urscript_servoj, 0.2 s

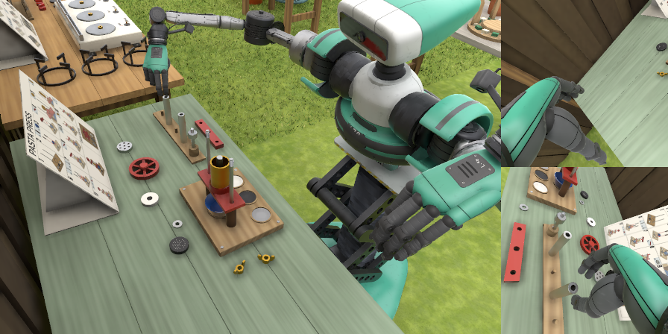R joints 108 83 -87 63 123 -90 -78, 477 -548 914, 0 0 -100, 50 87 0, 36, tips 15 21 124, 24 72 126, 6 72 126, -10 40 66, -21 39 60. L joints 104 66 -28 90 86 -115 4, 459 398 1185, 0 0 -100, -95 30 0, 96, tips 15 12 123, 21 -106 124, 4 -106 125, -13 -107 122, -28 -104 102. Torso joints 157. Base. Camera 836 561 1592, -40 -63 -67, -86 51 3
servoj([1.8829, 1.4506, -1.5104, 1.1067, 2.1508, -1.5658, -1.3616]) # right
rq_move(159) # right
set_thumb([0.015, 0.021, 0.124]) # right
set_index([0.024, 0.072, 0.126]) # right
set_middle([0.006, 0.072, 0.126]) # right
set_ring([-0.010, 0.040, 0.066]) # right
set_little([-0.021, 0.039, 0.060]) # right
servoj([1.8139, 1.1516, -0.4967, 1.5756, 1.5013, -2.0025, 0.0671]) # left
rq_move(0) # left
set_thumb([0.015, 0.012, 0.123]) # left
set_index([0.021, -0.106, 0.124]) # left
set_middle([0.004, -0.106, 0.125]) # left
set_ring([-0.013, -0.107, 0.122]) # left
set_little([-0.028, -0.104, 0.102]) # left
set_torso([0.157])
set_base([0.000, 0.000, 0.0000])

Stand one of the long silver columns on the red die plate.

servoj([1.8588, 1.4534, -1.5180, 1.1094, 2.1629, -1.5418, -1.3777]) # right
rq_move(178) # right
set_thumb([0.015, 0.028, 0.124]) # right
set_index([0.024, 0.068, 0.125]) # right
set_middle([0.006, 0.069, 0.125]) # right
set_base([0.000, 0.000, -0.0001])
